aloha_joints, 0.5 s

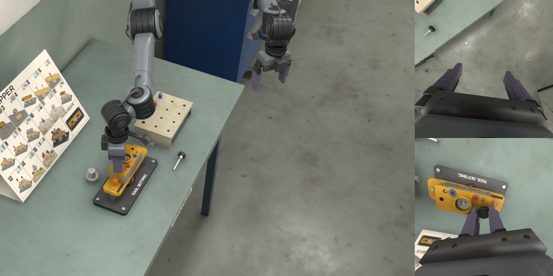R joints 34 6 32 49 59 -75 27, 500 -498 143, 0 0 -100, 90 -43 0, 24. L joints 20 -8 -27 90 6 -111 22, 490 29 293, 0 0 -100, 0 100 0, 94. Torso joints 710. Base. Camera 1587 -898 1461, -58 38 -72, 47 88 8
[0.349, -0.136, -0.467, 1.573, 0.108, -1.946, 0.384, 1.00, 0.599, 0.108, 0.556, 0.860, 1.024, -1.309, 0.479, 0.26, 0.710, 0.000, 0.000, 0.000]

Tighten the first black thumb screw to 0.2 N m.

[0.349, -0.137, -0.467, 1.572, 0.108, -1.946, 0.384, 1.00, 0.620, 0.103, 0.583, 0.840, 1.053, -1.277, 0.545, 0.36, 0.710, 0.000, 0.000, 0.000]
